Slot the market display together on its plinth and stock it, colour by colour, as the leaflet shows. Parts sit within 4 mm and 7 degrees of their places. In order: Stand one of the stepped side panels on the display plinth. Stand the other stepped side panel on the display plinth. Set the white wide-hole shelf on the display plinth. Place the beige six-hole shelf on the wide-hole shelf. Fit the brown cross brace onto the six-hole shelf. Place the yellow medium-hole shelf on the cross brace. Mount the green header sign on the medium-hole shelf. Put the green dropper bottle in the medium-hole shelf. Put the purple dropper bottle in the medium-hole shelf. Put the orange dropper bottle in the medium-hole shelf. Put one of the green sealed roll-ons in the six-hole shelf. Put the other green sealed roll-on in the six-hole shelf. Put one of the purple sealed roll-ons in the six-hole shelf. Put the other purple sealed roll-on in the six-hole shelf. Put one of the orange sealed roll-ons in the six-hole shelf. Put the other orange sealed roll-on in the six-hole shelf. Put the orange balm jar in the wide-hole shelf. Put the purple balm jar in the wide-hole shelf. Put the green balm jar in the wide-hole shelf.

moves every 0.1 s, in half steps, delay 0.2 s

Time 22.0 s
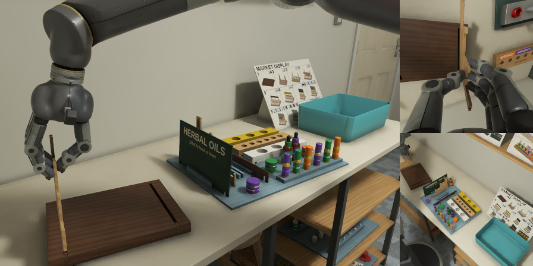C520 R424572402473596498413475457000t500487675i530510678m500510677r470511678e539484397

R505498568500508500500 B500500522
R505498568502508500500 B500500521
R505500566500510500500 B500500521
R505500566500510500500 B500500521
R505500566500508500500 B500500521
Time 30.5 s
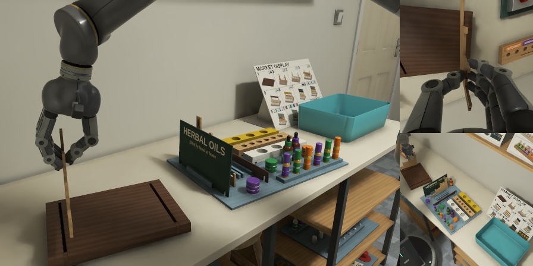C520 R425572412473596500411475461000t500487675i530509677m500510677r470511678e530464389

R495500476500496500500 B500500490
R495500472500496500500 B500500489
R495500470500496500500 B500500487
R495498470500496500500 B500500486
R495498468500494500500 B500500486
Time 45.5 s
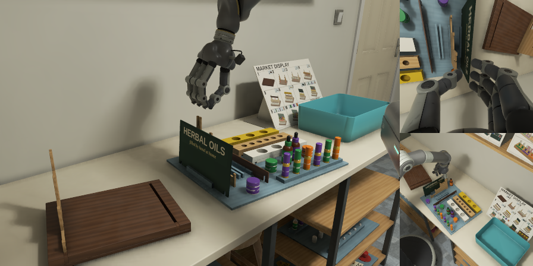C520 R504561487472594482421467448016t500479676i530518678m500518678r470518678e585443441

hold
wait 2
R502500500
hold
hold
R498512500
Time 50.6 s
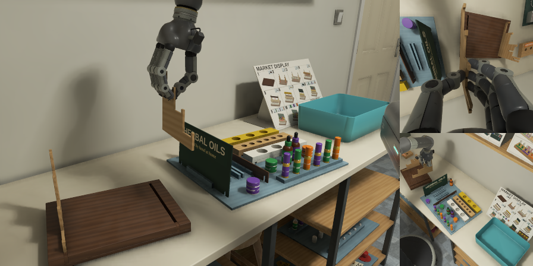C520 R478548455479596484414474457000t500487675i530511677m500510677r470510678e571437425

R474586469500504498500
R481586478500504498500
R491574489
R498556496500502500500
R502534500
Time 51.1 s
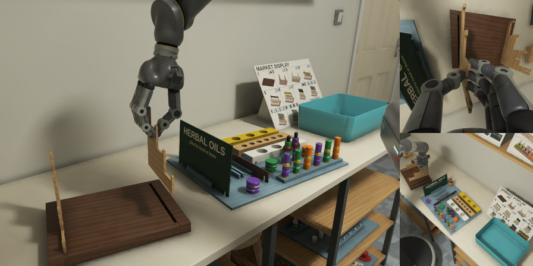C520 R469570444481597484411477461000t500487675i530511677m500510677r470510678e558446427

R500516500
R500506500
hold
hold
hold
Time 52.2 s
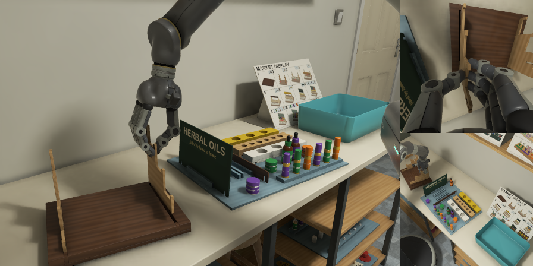C520 R469579443483597486411478460000t500487675i530511677m500510677r470510678e554450428

R500510500
R500510500
R500510500
R500510500
R500512502t500526486i500486494m500487495
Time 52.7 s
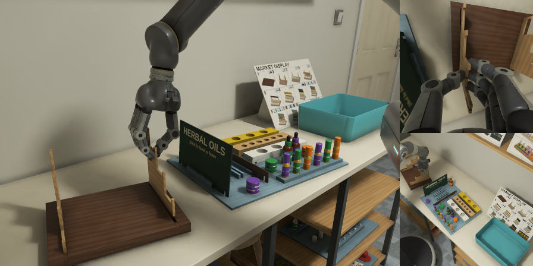C520 R469582443485598486411480459000t500487675i530511677m500510677r470509678e552452428

R499514506
R499516506502500500500
R500500500500500500500
hold
hold
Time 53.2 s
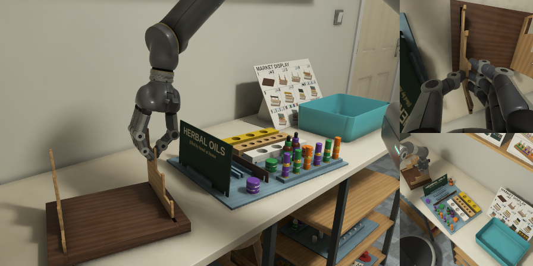C520 R468582443484598487411480459000t500488675i530511677m500510678r470510677e551452428

hold
hold
hold
R500496500
R500492500498500498500
hold
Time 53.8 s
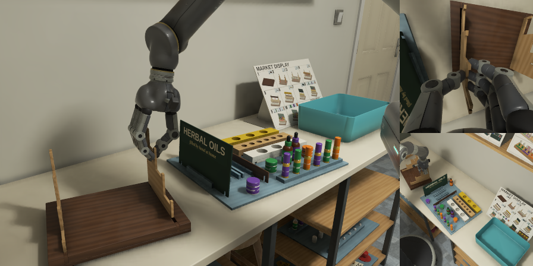C520 R468582443485598486411480459000t500488675i530511677m500510678r470510678e552452428

R500498500498498498500
hold
hold
hold
hold
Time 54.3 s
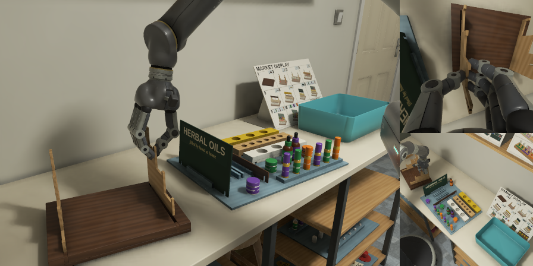C520 R468581443486598485411481458000t500488675i530511677m500510678r470510678e552452428

R502502500t500525487i500485493m500486494
R502504500
R500508500
R500510500
R500510504
R499512506
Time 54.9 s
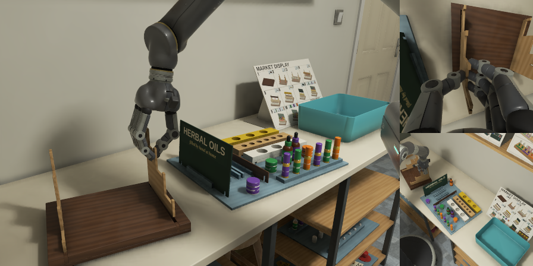C520 R469582443486598485411481458000t500488675i530511677m500510678r470510678e552453429

R498512504502498500500
R500500500500500500500
hold
hold
hold
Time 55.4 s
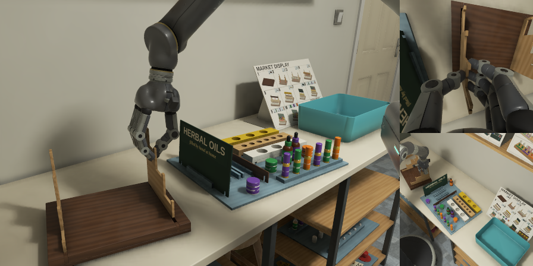C520 R468582444485598486411481458000t500488675i530511677m500510678r470510678e551453428

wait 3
R500504500
hold
R500502500
R502500500
R502500502
R500498500
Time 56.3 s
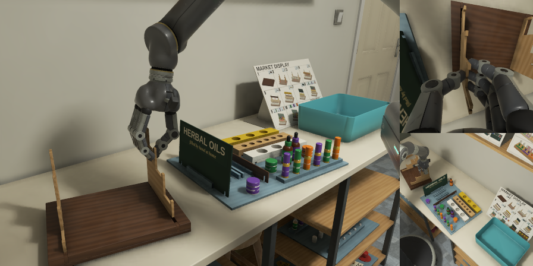C520 R468582443485598486411480458000t500488675i530511677m500510678r470510678e552453429

R496498496
R496500496
R500504498
hold
R502504502t500524488i500484493r500486494
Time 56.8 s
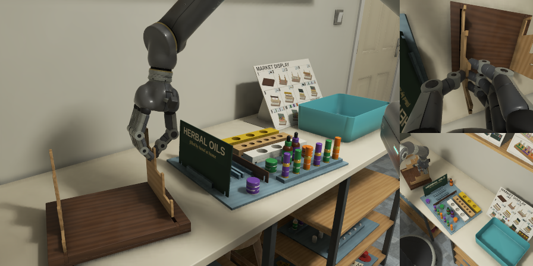C520 R468582443485598485411481458000t500488675i530511677m500510678r470510678e551453428

R500504504
R498502504
R498502504
R500502504
R502498504
R504498502
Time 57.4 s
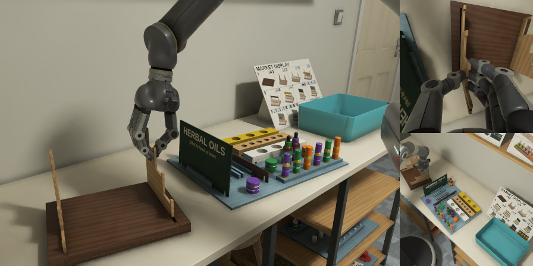C520 R468582444485598485411480458000t500488675i530511677m500510678r470510678e551453429

hold
R504498498
hold
R502500498
R500504498
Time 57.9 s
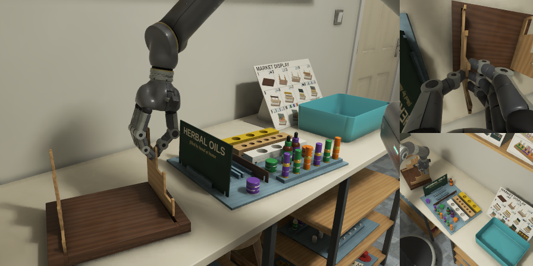C520 R469582444485598485411480458000t500487675i530511677m500510678r470510678e552452429

R500506500
hold
R498506502
R498504502
R500502500
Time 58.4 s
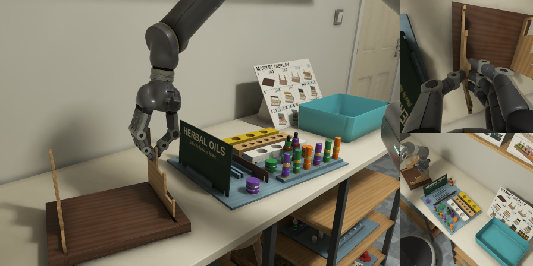C520 R469582444485598485411480458000t500487675i530511677m500510678r470510678e552452429

hold
R500500498
R498498496
hold
R498498498
R498498500
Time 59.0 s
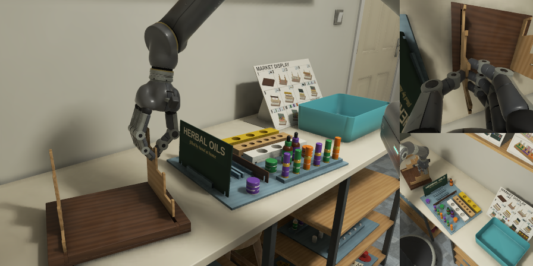C520 R469582443485598485411481458000t500487675i530511677m500510678r470510678e552452428

R498500500
R500504500
R500504500
R500504500
R500506502
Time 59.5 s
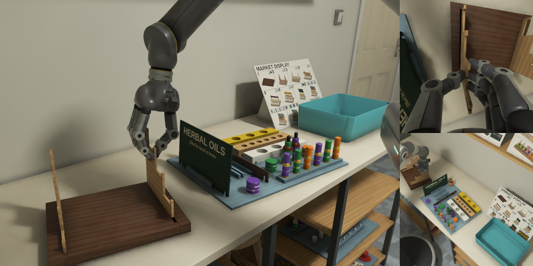C520 R468582443485598485411480458000t500487675i530511677m500510678r470510678e551453428

R502504502
R500502502
R498500504
hold
R496500502
R498498502
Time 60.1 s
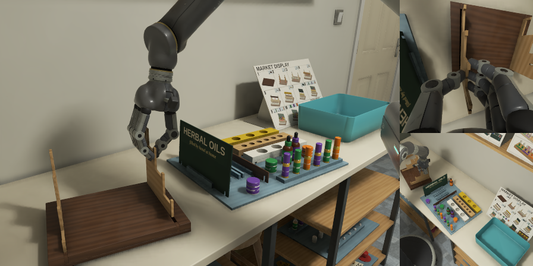C520 R468582443485598485411480458000t500487675i530511677m500510678r470510678e551453428

R500502500
hold
R502504500
R500504498
R500504500
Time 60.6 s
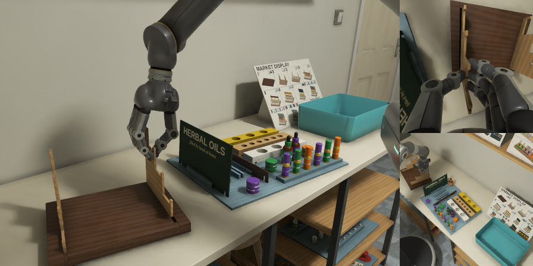C520 R468582444485598485411480458000t500487675i530511677m500510678r470510678e551453429

hold
R500500504
R500500502
R500502500
R500504500
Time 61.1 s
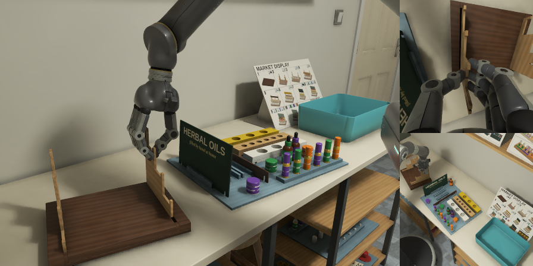C520 R468582444485598485411480458000t500487675i530511677m500510678r470510678e551453429

R500506500
hold
R502504502t500523489i500484492m500485494
R502502504
hold
R500504500
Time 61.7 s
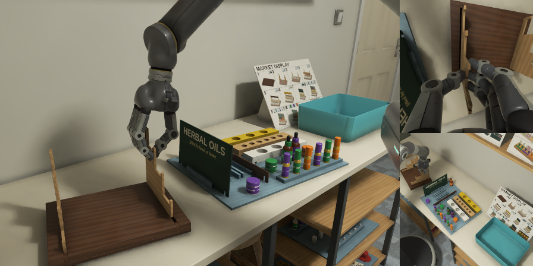C520 R468582444485598485411480458000t500487675i530511677m500510678r470510678e551453429

hold
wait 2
R502502502
R502500502
R502500502
R504498500
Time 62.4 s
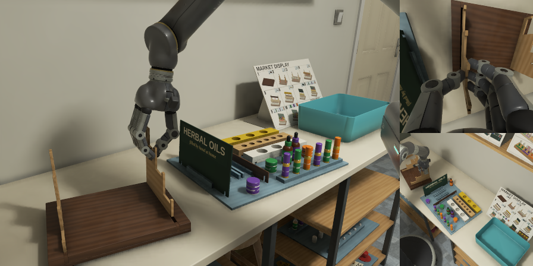C520 R468582444485598485411480458000t500487675i530510677m500510678r470510678e552453429

hold
R500500498
R498504500
R500506500
hold
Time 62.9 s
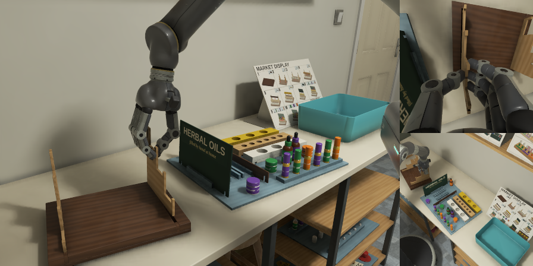C520 R469582444485598485411480458000t500487675i530510677m500510678r470510678e552453429

R500504502
R500502502
R502500500
hold
R500498496
hold
R500502498
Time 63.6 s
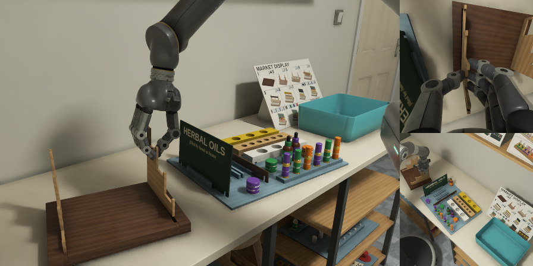C520 R469582444485598485411480458000t500487675i530510677m500510678r470510678e552452429

R502504500
R500506500
R500506500
R500504502
R500502502
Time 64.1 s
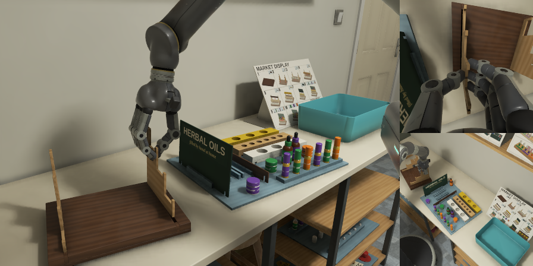C520 R469582443485598485411480458000t500487675i530510677m500510678r470510678e552452429

R500500498
R500502498
R498500498
R498498496
R498502496
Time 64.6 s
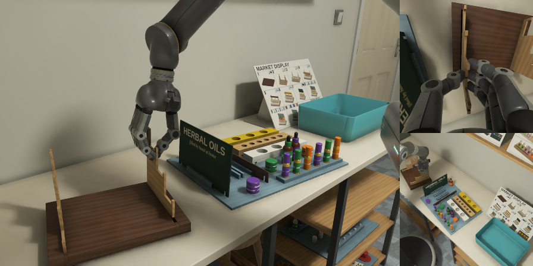C520 R469582443485598485411480458000t500487675i530510677m500510678r470510678e552452428

hold
R500504502
hold
R502504502
R500504502
R498500500
R496502500
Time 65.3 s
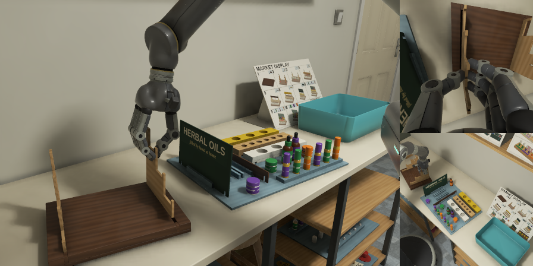C520 R469582443485598485411480458000t500487675i530510677m500510678r470510678e552452428

R496500500
R496498500
hold
R500498502
R500496502
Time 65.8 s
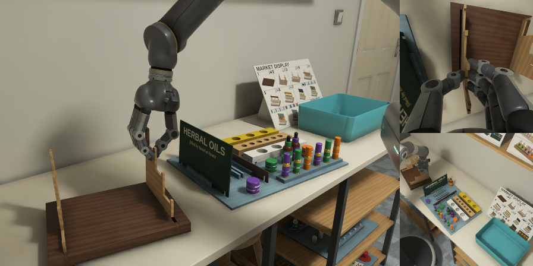C520 R468582443485598485411481458000t500487675i530510677m500510678r470510678e551453428

R498498502
R498502500
R500506498
R500504500
R502506500
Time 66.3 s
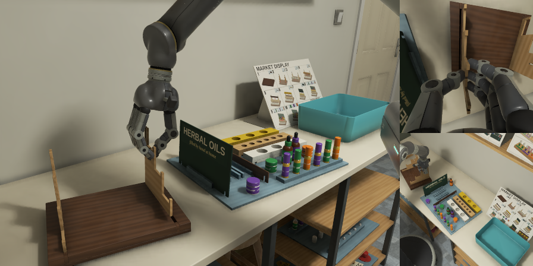C520 R468582443485598485411481458000t500487675i530510677m500510678r470510678e551453428

hold
R500502502
R498500504
R500502502i500486493m500485492
hold
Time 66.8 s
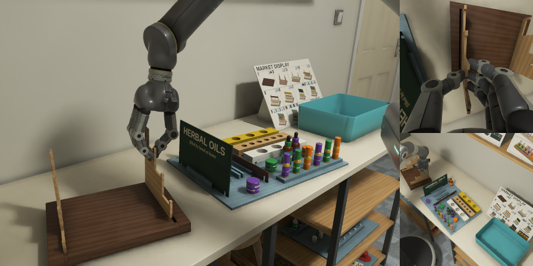C520 R468582443485598485411480458000t500487675i530510677m500510678r470510678e551453428

R502504500
R500504500
R500506500
R498504500
R498502502
R500502502
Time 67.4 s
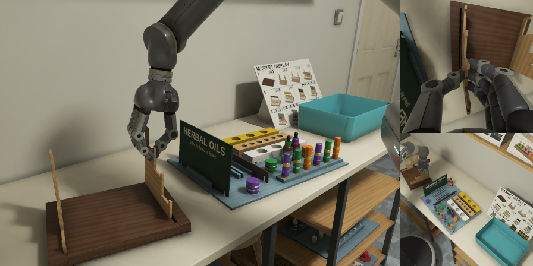C520 R468582443485598485411480458000t500487675i530510677m500510677r470510678e551453428

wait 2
R500506500
hold
R500504502
R498502504
R500502502
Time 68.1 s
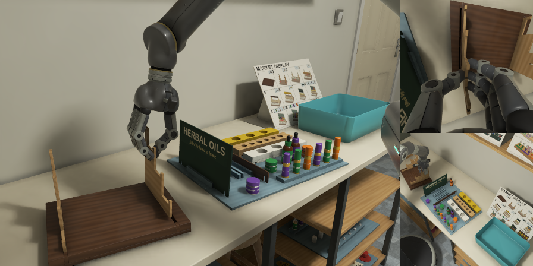C520 R468582443485598485411480458000t500487675i530510677m500510677r470510678e551453429

hold
R500504500
R500506500
hold
R500502504
R499502506
R501502506
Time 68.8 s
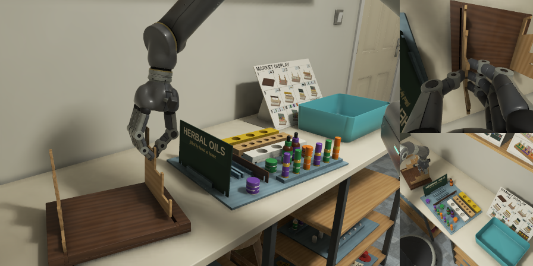C520 R468582444485598485411480458000t500487675i530510677m500510677r470510678e551453429

R502500504
hold
R502498498
R504496498
R504498500
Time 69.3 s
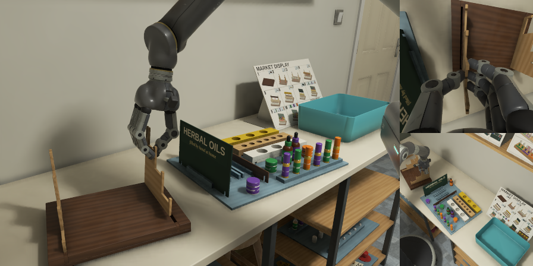C520 R468582445485598485411480458000t500487675i530510677m500510677r470510678e551453429

R502502502
R500506500
R498506500
hold
R500504502
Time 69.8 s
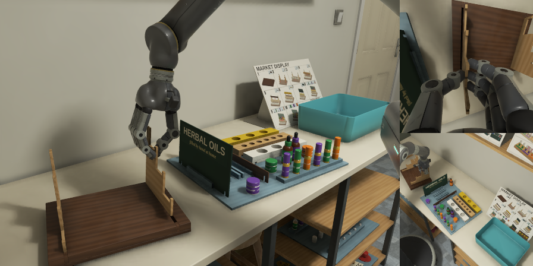C520 R469582444485598485411480458000t500487675i530510677m500510677r470510678e552453429

R502502502t500524488i500486494m500486494r500485493
hold
R500500500
R502498500
R504500498
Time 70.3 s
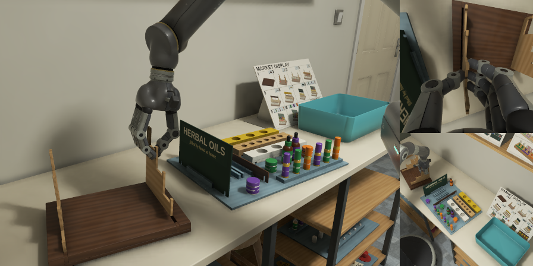C520 R469582444485598485411480458000t500487675i530510677m500510677r470510678e552453429

R502502498
R500502500
R500504500
R500506500
hold
R498508500
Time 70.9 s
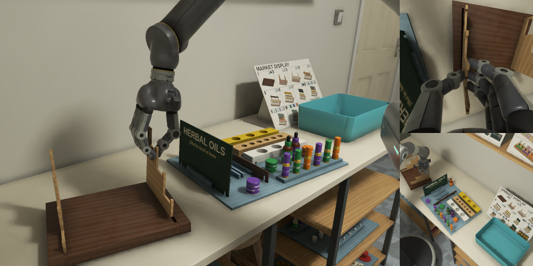C520 R469582444485598485411480458000t500487675i530510677m500510677r470510678e552453429

R500506500
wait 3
R500504500
hold
hold
R498504502
R500502502
R502502500
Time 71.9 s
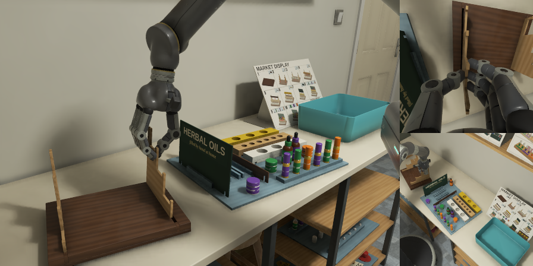C520 R469582444485598485411480458000t500487675i530510677m500510677r470509677e552452429

hold
hold
R500498500
R498496498500500496500
R496492496501500490500
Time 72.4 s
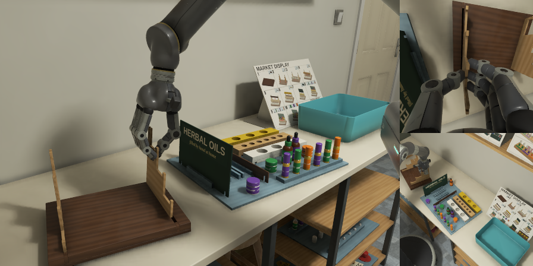C520 R469582444485598485411480458000t500487675i530510677m500510677r470509677e552452429

R494494497501500488500
R494498497501500488500
R496500498501498490500
hold
R500500498
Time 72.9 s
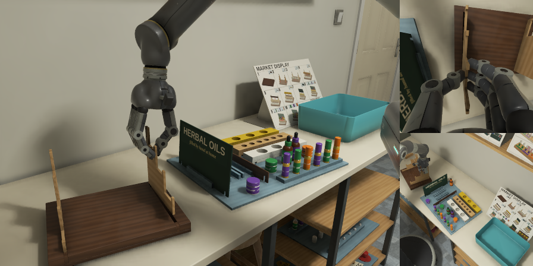C520 R468581443494599486410489458000t500487675i530510677m500510677r470509677e548454426

hold
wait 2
R500500500
R500502502
R500506502
R500510500
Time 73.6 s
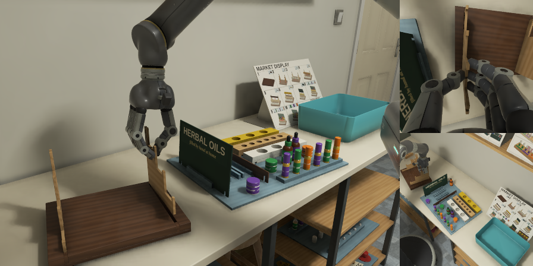C520 R468581443495599486410490457000t500487675i530510677m500510677r470509677e547455426

R500510500
R499512506
R497512508502500500500
R500500500500500500500
hold
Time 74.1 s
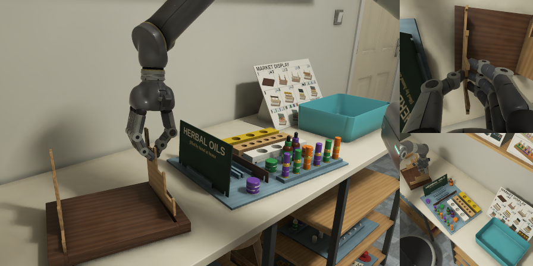C520 R468582443495599486410490457000t500487675i530511677m500510677r470509677e546456426

hold
hold
R500502500
hold
R500500500
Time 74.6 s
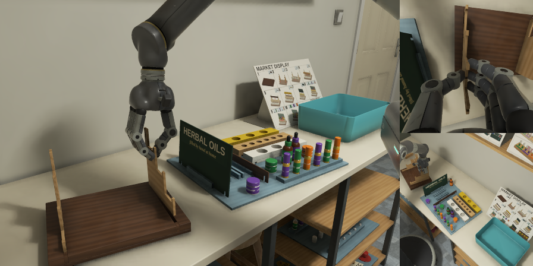C520 R468582443495599486410490457000t500487675i530510677m500510677r470509677e547456426

R502494496
R503490492
R503490490502500502500
R503496492
hold
hold
